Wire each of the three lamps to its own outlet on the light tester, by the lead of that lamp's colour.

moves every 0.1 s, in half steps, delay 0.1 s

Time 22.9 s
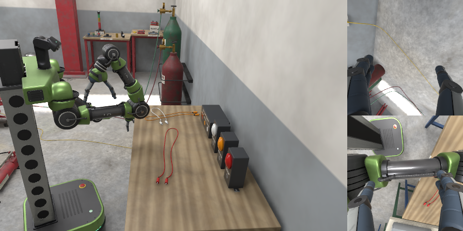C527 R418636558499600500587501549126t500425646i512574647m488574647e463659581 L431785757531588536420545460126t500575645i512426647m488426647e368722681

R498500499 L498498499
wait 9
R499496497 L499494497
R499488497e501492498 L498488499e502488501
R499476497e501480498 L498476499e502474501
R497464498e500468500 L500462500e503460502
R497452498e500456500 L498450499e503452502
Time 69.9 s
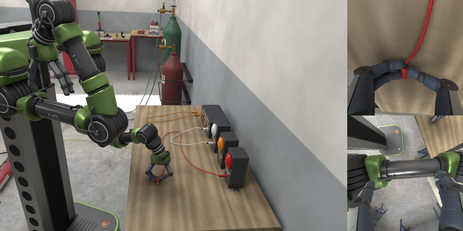C527 R410581447499600500595501469126t500425646i512574647m488574647e459604430 L497708489494598481600505494007t500512629i512489631m488488631e423688551

hold
Lt500492496m500507497
Lt500492495i500507496
hold
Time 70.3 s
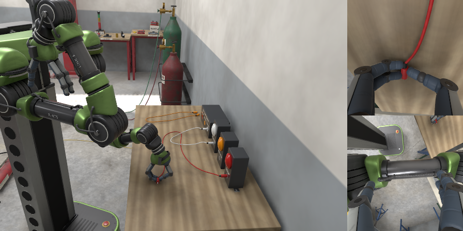C527 R410581447499600500595501469126t500425646i512574647m488574647e459604430 L497708489494598481600505494006t500511629i512489631m488488631e423688551

Lt500491495i500508496m500508496
hold
Lt500491494i500509495m500509495
hold
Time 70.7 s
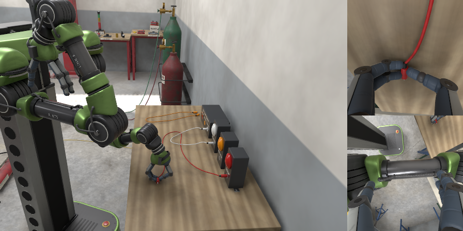C527 R410581447499600500595501469126t500425646i512574647m488574647e459604430 L497708489494598481600505494005t500511628i512489631m488488631e423688551

Lt500490494i500510495m500510495
hold
Lt500489493i500510494m500511494
hold
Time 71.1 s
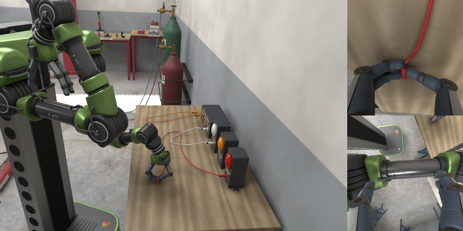C527 R410581447499600500595501469126t500425646i512574647m488574647e459604430 L497708489494598481600505494005t500510628i512489631m488488631e423688551

Lt500488493i500511494
hold
L499496502t500488492i500512493m500512493
L499488502
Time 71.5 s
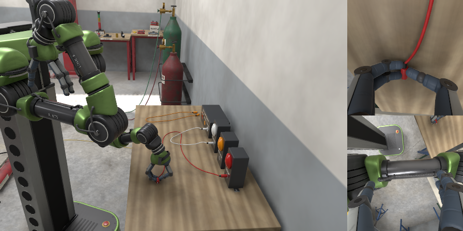C527 R410581447499600500595501469126t500425646i512574647m488574647e459604430 L497708489494598481600505494005t500510627i512489631m488488631e423688551

L503472507502498501500t500487492i500513493m500513493
L511452516504494500500
L526434538509488501500t500486491i500514492m500514492
L542424565514478504500
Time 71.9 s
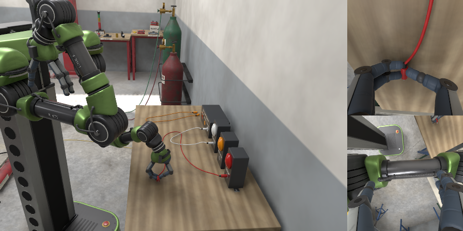C527 R411581447499600500595501469126t500425646i512574647m488574647e459604430 L498704490493598482600506495004t500509627i512489631m488488631e425688550

L557424593517468506500
L569432615521460508500t500485490i500515491m500515491
L575444628521456508500
L577456639520454510500
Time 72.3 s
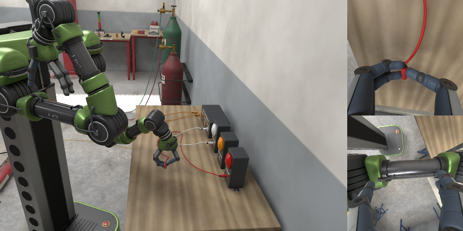C527 R411581447500600500595501469126t500425646i512574647m488574647e459604430 L506693502493599489599508511004t500509627i512489631m488488631e434685547

L574466644518452509500t500485489i500516490m500516490
L571472650517450511500
L567480652515450510500t500484488i500517489m500517489
L562484656512450508500
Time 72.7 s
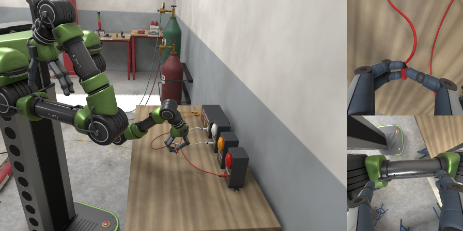C527 R411581447500600500595501469126t500425646i512574647m488574647e459604430 L518687525489599496592512537003t500509626i512489631m488488631e445681549

L555490659511450505500
L550494660510450504500t500483487i500518488m500518488
L543498663507448500500
L536500663507448497500
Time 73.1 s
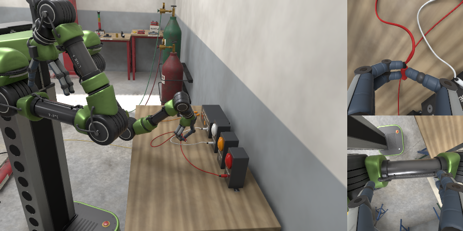C527 R411581447499600500595501469126t500425646i512574647m488574647e459604430 L527685550486599498578512561003t500509626i512489631m488488631e453678556

L529504666505448496500t500482486m500519487
L522506666504448493500i500519487
L519508667504448490500
L515510666503448488500t500481485i500520487m500520487
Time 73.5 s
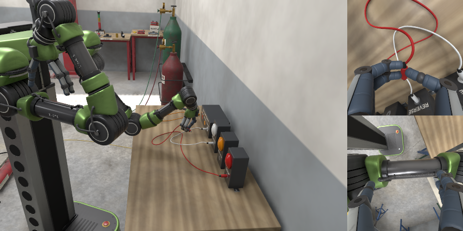C527 R411581447500600500595501469126t500425646i512574647m488574647e459604430 L533686576487599497557510581003t500509626i512489631m488488631e457676566

L512514667501448487500
L510518666501450484500
L512524664500450481500
L513528662501452477500
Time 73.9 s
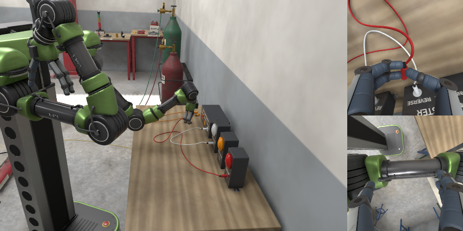C527 R411581447499600500595501469126t500425646i512574647m488574647e459604430 L536688602495600495532507594003t500508626i512489631m488488631e459674577

L521532656500454474500
L531538645499458471500
L542540620498466473500
L554536587499476480500
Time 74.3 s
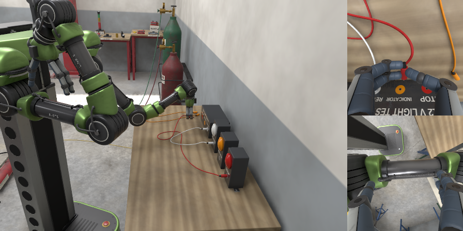C527 R411581448499600500595501469126t500425646i512574647m488574647e459604430 L540694628510599495508505600003t500508626i512489631m488488631e459672587

L555528552500486486500
L549518524
L532510509
hold
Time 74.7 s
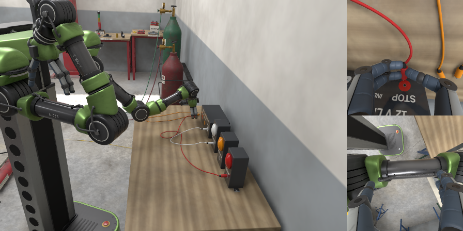C527 R411581448499600500595501469126t500425646i512574647m488574647e459604430 L548699639519598495497506600003t500508626i512489631m488488631e462668592

L506500499
hold
hold
hold
hold
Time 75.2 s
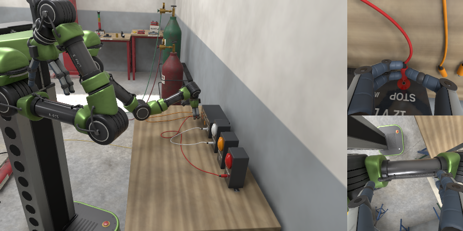C527 R411581448499600500595501469126t500425646i512574647m488574647e459604430 L551700640520598496497505600003t500508626i512489631m488488631e463667592

hold
hold
L497496498
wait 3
L503498499501500503500
L509496501500500504500
L516496501500500504500
L519494500500502504500
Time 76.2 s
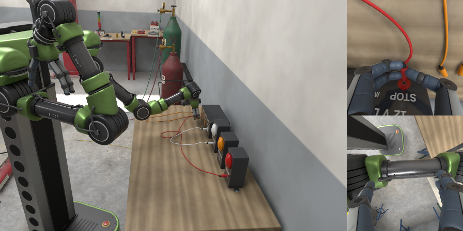C527 R411581448499600500595501469126t500425646i512574647m488574647e459604430 L551700640519598495497505600003t500508626i512489631m488488631e464666592

L519496500501502506500
L521496501
L521496501500500504500
L522496500
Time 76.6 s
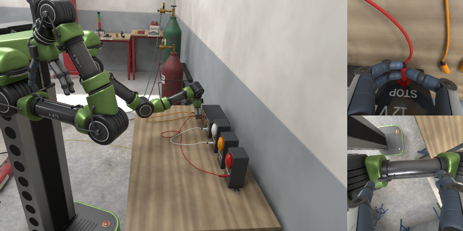C527 R411581448499600500595501469126t500425646i512574647m488574647e459604430 L554700640516599495498505600003t500508626i512489631m488487631e468662593

L522496500501500503500
L522496500
hold
hold
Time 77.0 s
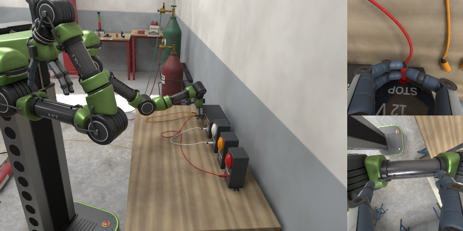C527 R410581447500600500595500469126t500425646i512574647m488574647e459604430 L556700640513599495497505600003t500508626i512488631m488487631e471659594

hold
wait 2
L510496499t500488491i500514491m500514491
L507496500t500501499i500502496m500503496
L503496499t500511503i500493499m500494499
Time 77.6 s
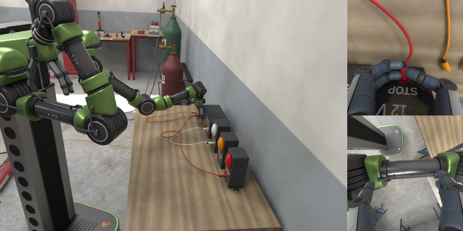C527 R410581447500600500595501469126t500425646i512574647m488574647e459604430 L556700640513599495497505600003t500508626i512488631m488487631e471659594

L492492497500500500500t500513504i500492499m500492500
L478486498t500513504i500492500m500492501
L458472502499498502500t500505502i500496500m500493501
L446456510497496501500i500499500m500498500
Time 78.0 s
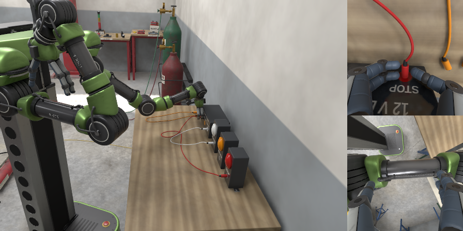C527 R411581447499600500595501469126t500425646i512574647m488574647e459604430 L557699640513599496497505600022t500521629i512481630m488481630e470660594

L443448537496488500500t500498500m500501500
L445450567493482500500
L458466606494476498500
L475486631496474495500
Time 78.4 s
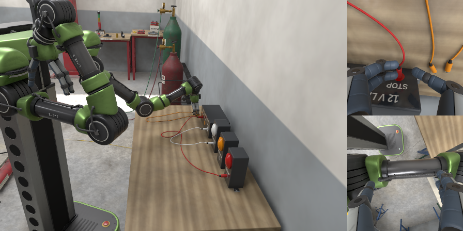C527 R410581447500600500595501469126t500425646i512574647m488574647e459604430 L548692645514599494492507599024t500521630i512480630m488480630e467662596

L497512638502476494500
L518528628505480492500
L526536597510486492500
L527534565509490494500
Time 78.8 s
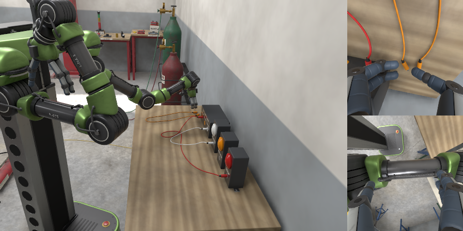C527 R411581448499600500595501469126t500425646i512574647m488574647e459604430 L547693666517598495479508598023t500521630i512480630m488481630e469654607

L519524533
hold
hold
hold
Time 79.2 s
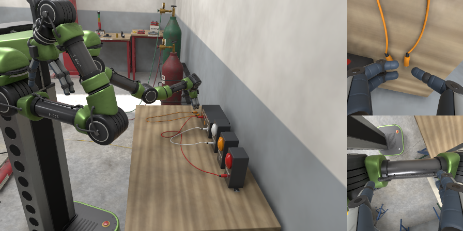C527 R411581447499600500595501469126t500425646i512574647m488574647e458604430 L550697674519598499475506597023t500521630i512480630m488481630e471648611

hold
hold
L498512499
L500526500501500498500
L500542500
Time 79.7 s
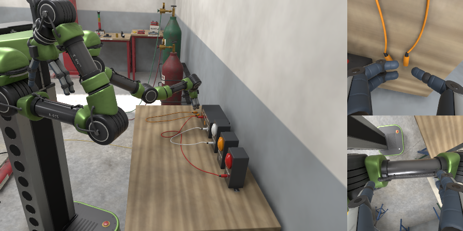C527 R411581448499600500595501469126t500425646i512574647m488574647e458604430 L551698674520598500475505597023t500521630i512480630m488481630e471648611

L498550499
L498544499
L497534498
hold
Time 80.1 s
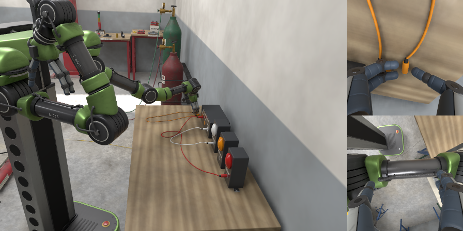C527 R411581448499600500595501469126t500425646i512574647m488574647e458604430 L551705674520598500475505597023t500521630i512480630m488481630e471649611

hold
hold
hold
Lt500496500i500504500m500504500
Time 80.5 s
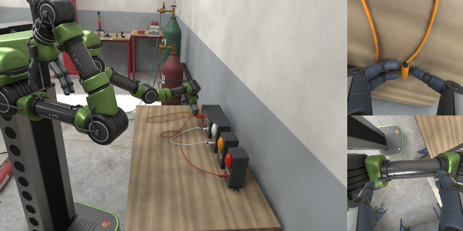C527 R411581447499600500595501469126t500425646i512574647m488574647e458604430 L551708674520598500475505597023t500520630i512480630m488481630e471649611

L498500499t500495500i500505500m500505500
Lt500495500
Lt500495500i500505500m500505500
Lt500495500i500505500m500504500
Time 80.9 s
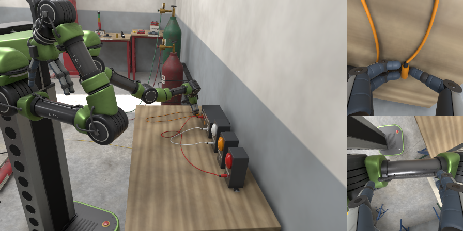C527 R411581447499600500595501469126t500425646i512574647m488574647e459604430 L551708674520598500475505597014t500516629i512484630m488485630e471648611

Lt500495500i500505500m500504500
Lt500496498i500502499m500503499
Lt500488491i500509494m500510494
Lt500480483i500516489m500516489
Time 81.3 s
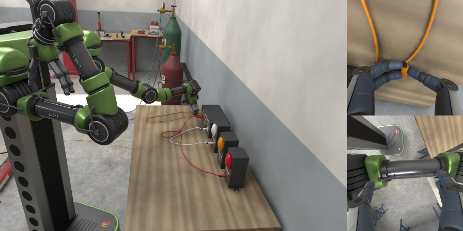C527 R411581447499600500595501469126t500425646i512574647m488574647e459604430 L551708675520598500475505597008t500512630i512487631m488487631e471648611

Lt500481484i500517489m500517489
Lt500483487i500517490
hold
Lm500518489
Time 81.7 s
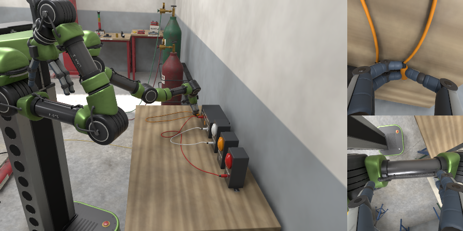C527 R411581448499600500595501469126t500425646i512574647m488574647e459604430 L551708675520598500475505597004t500508625i512487630m488487630e471648611

Lt500483487i500518489
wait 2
L497490498
L497482498
L491462492
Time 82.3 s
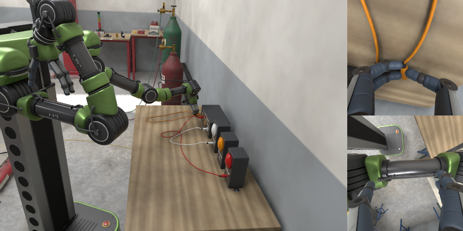C527 R411581448499600500595501469126t500425646i512574647m488574647e458604430 L551708674520598500475505597004t500508625i512488630m488487630e471648611

L484444480500502500500
L471428456497504501500
L461420428496506502500
L459422398496508502500t500482486m500519488
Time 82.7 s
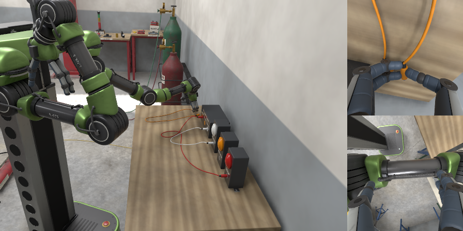C527 R411581448499600500595501469126t500425646i512574647m488574647e458604430 L549701672520598500476505597004t500508625i512488630m488488630e469652609

L461432375496512502500
L469450359496516502500
L478468348498518503500
L486492347500520504500
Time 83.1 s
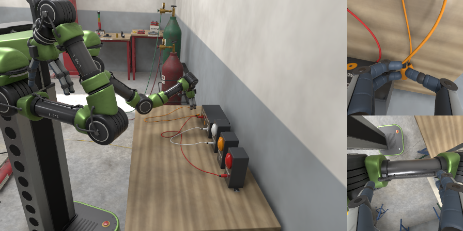C527 R411581447499600500595501469126t500425646i512574647m488574647e458604430 L544690654519598497482507598004t500508625i512488630m488487630e464663600

L495516348501522506500
L507538362501522506500
L522552381502520504500
L537552417501516503500
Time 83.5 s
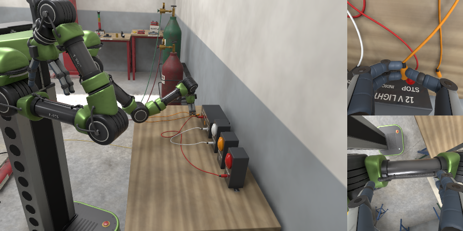C527 R411581447499600500595501469126t500425646i512574647m488574647e459604430 L543691631517599496493506600004t500508625i512488630m488487630e461670588

L548546447502512501500
L547530475
L537518490
L523506498
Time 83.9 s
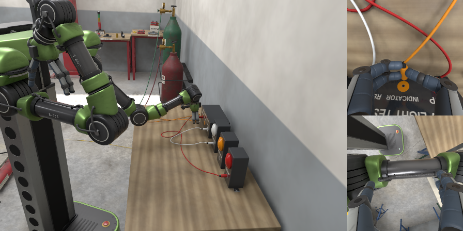C527 R411581447499600500595501469126t500425646i512574647m488574647e459604430 L549699620515599495500505600004t500508625i512488630m488487630e462670583

L510502499
hold
hold
hold
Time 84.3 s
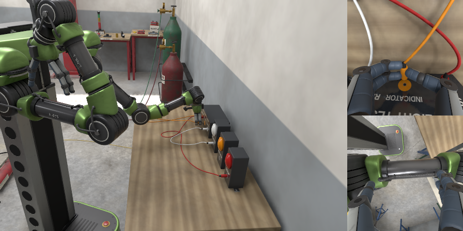C527 R411581447499600500595501469126t500425646i512574647m488574647e459604430 L553700620515599495501505600004t500508625i512488630m488487630e464669583

L504496500
L509496501
L515496502
L519496503497500501500
L522496502499500502500
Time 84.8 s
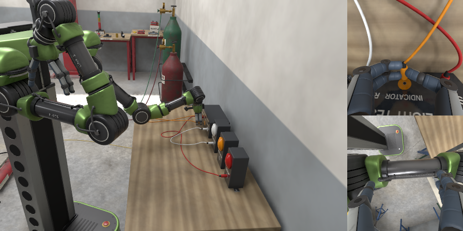C527 R411581447499600500595501469126t500425646i512574647m488574647e459604430 L554700620515599495501505600004t500508625i512488630m488487630e465668584

L522496502498500503500
L521496501
L521496501501500503500
L522496502501500503500
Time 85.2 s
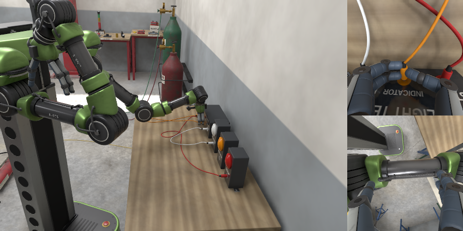C527 R410581447499600500595501469126t500425646i512574647m488574647e459604430 L557700620513599494501506600004t500508625i512488630m488487630e469664585

L522496502
L516496501
hold
hold
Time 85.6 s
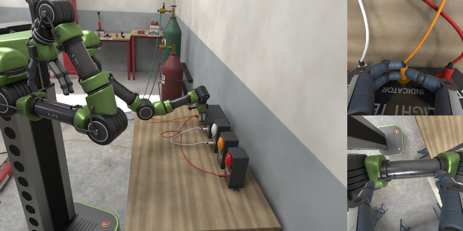C527 R410581447500600500595500469126t500425646i512574647m488574647e459604430 L559700620511599494500506600004t500508625i512487630m488487630e471662585

hold
Lt500484489i500517490m500517490
L512494500t500495496i500508495m500508495
L507496500t500507503i500497499m500497499
L502496501500500500500t500512504i500493500m500493500
L493492500t500513505i500493500m500492501
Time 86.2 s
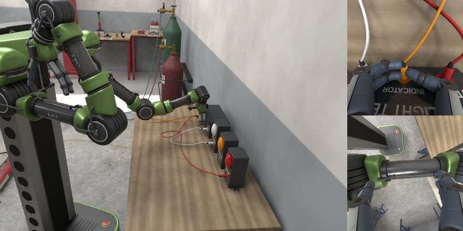C527 R410581447500600500595501469126t500425646i512574647m488574647e459604430 L559700620512599494501506600006t500510626i512486631m488487630e471662585

L478488500i500495501m500492502
L462472500t500503500i500498500
L449458505499498502500m500498500
L441446526499492502500i500501500m500501500
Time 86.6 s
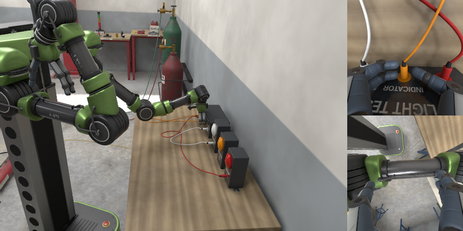C527 R411581448499600500595501469126t500425646i512574647m488574647e459604430 L557698620511599494501506600025t500522630i512480631m488479631e470664585

L441440555500486504500t500499500
L447444590501482506500
L457456620501478506500m500501500
L470480640504480505500
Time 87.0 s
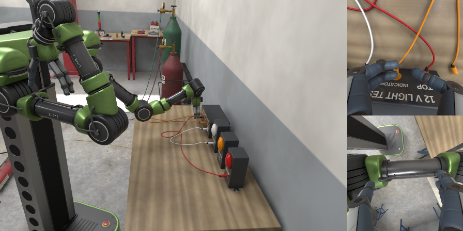C527 R411581447499600500595501469126t500425646i512574647m488574647e459604430 L548690628510599495495506600024t500521629i512480631m488480631e467665588

L483506646505482503500
L503532637506486502500
L521550620508490498500
L529552588508494495500
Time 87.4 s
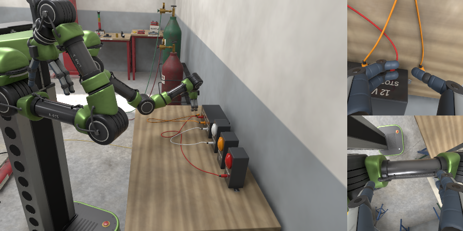C527 R411581448499600500595501469126t500425646i512574647m488574647e459604430 L545689650508600497484504599023t500521629i512480631m488480631e469659598

L530544557508496495500
L521528530
hold
hold
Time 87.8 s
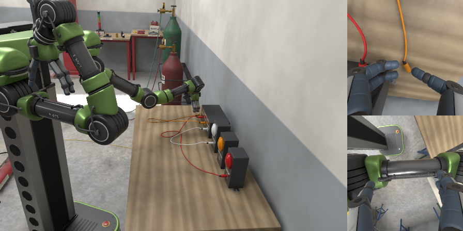C527 R411581448499600500595501469126t500425646i512574647m488574647e458604430 L550697662510600501481501598023t500521629i512481631m488480631e472652604

hold
hold
L499514497
L499530497501502498500
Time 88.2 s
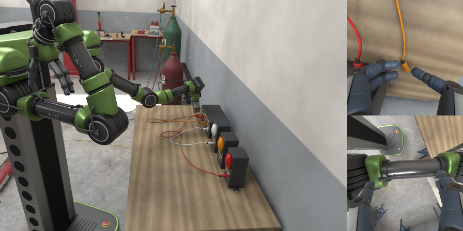C527 R411581448499600500595501469126t500425646i512574647m488574647e458604430 L551698663510599502481500598023t500521629i512480631m488480631e472652604

L499544497
L497546498
L494538506
L491528513
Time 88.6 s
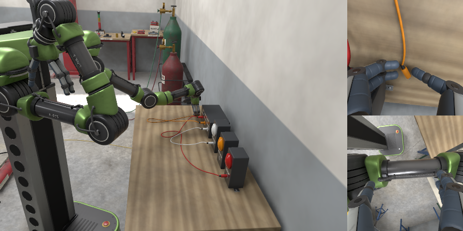C527 R411581448499600500595501469126t500425646i512574647m488574647e459604430 L551705663511599502482500598023t500521629i512480631m488480631e472653603

L488514523
L483504530
L483494530
L486486529
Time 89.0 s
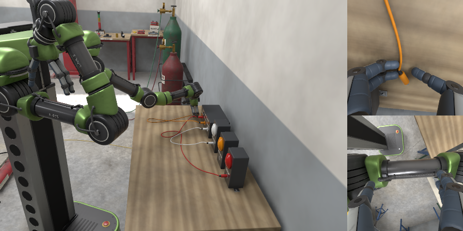C527 R411581448499600500595501469126t500425646i512574647m488574647e459604430 L549708666511599502482500598023t500521629i512480631m488480631e471653605

L496470517499496490500
L508454505495494478500
L519448496493490467500
L525452495490488463500
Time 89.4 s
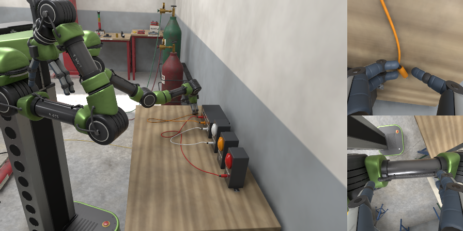C527 R411581448499600500595501469126t500425646i512574647m488574647e458604430 L550703669517599501480503598023t500521629i512480631m488480631e470653607

L518466495492490471500
hold
L504490498
L501496498499500497500
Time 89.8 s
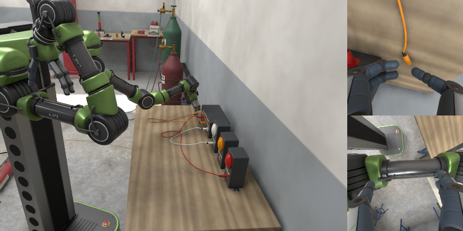C527 R411581448499600500595501469126t500425646i512574647m488574647e458604430 L553698668531595499476509597023t500521629i512480631m488480631e467656607

hold
hold
L497502498500486500500
L497510498500468500500
L499518494500444500500
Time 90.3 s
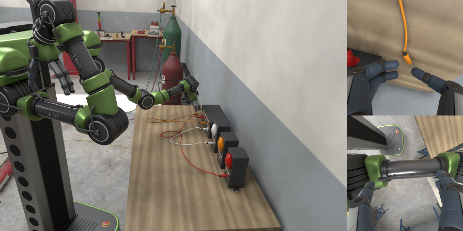C527 R411581448499600500595501469126t500425646i512574647m488574647e458604430 L553698668532595499475510596023t500521629i512480631m488480631e467656607

L500526496500430500500
L499530497500434500500
L498534496502448501500
L497530498
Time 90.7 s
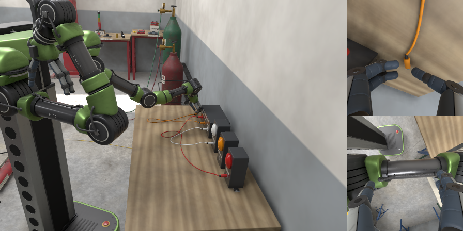C527 R411581447499600500595501469126t500425646i512574647m488574647e458604430 L554702668531595508445510583023t500521629i512480631m488480631e471653606

L497526498500484500500
hold
L497506498
hold
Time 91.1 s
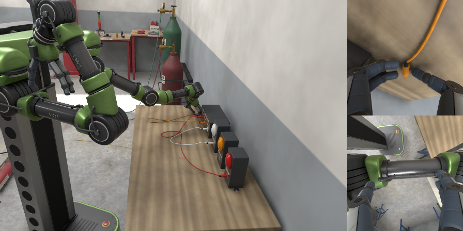C527 R411581448499600500595501469126t500425646i512574647m488574647e459604430 L554707668529595513434510575023t500521629i512480631m488480631e473650606

L497500498
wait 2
Lt500495500i500505500m500505500
hold
Li500505500m500505500
